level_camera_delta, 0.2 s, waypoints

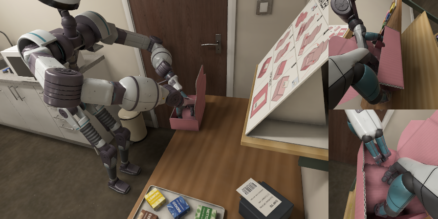R 15 714 899, 0 100 1, 74 0 67, 71, tips 21 13 153, 30 103 154, 6 105 154. L 30 696 1036, 58 81 -13, -9 22 97, 54, tips 22 -23 153, 30 -102 155, 6 -93 155. Base. Camera 1576, -9 58 81, 99 16 0

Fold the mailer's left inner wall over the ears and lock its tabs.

R499514499500500500504t500498500i500503500m500500500 L503513502509507507498t500497500i500499500m500500500 B500500500
